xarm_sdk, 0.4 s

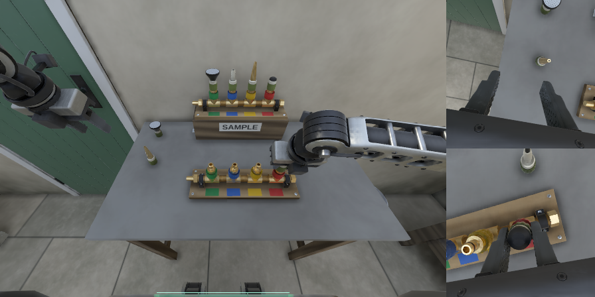R 379 -174 118, 34 -2 -94, -6 -100 0, 28. L 426 340 222, 34 0 -94, 0 -100 0, 54. Base. Head 0 49. Camera 118 0 494, 66 0 -76, 0 -100 0
right.set_servo_cartesian([379.5, -174.1, 118.1, 180.0, -19.7, -3.4])
right.set_gripper_position(215)
left.set_servo_cartesian([425.8, 340.0, 222.5, 179.9, -20.0, -0.2])
left.set_gripper_position(420)
base.move(0.0, 0.0, 0.0)
head.move(0.0, 49.0)

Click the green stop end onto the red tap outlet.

right.set_servo_cartesian([379.4, -174.1, 121.0, 180.0, -19.7, -3.5])
right.set_gripper_position(369)
left.set_servo_cartesian([425.4, 340.0, 222.1, 179.9, -20.0, -0.2])
base.move(0.0, -0.1, 0.0)
head.move(-0.1, 48.9)
